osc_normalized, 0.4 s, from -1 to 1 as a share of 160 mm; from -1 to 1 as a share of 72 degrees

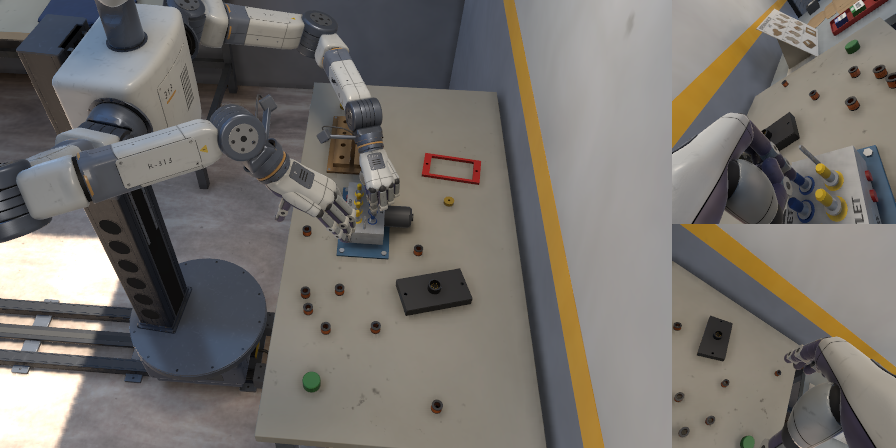R 485 -320 372, 0 0 -100, 100 0 0, 96, tips 15 -12 123, 21 106 124, 4 106 125, -13 107 122, -28 104 102. L 566 -40 94, 12 -25 -96, -40 87 -28, 0, tips 21 -44 80, 17 -48 124, 6 -44 74, -10 -40 66, -22 -39 59. Base. Camera 628 -946 1144, -11 63 -77, 99 17 0

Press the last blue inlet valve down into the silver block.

[0.000, 0.000, 0.000, 0.000, 0.000, 0.000, -1.00, 0.000, 0.000, 0.000, 0.000, 0.000, 0.000, 0.000, 0.000, 0.000, 0.000, 0.000, 0.000, 0.000, 0.000, 0.000, -0.036, -0.023, 0.166, 0.000, 0.000, 0.000, 1.00, 0.000, 0.000, 0.000, 0.000, 0.000, 0.000, 0.000, 0.000, 0.000, 0.000, 0.000, 0.000, 0.000, 0.000, 0.000, 0.000, 0.000, 0.000]
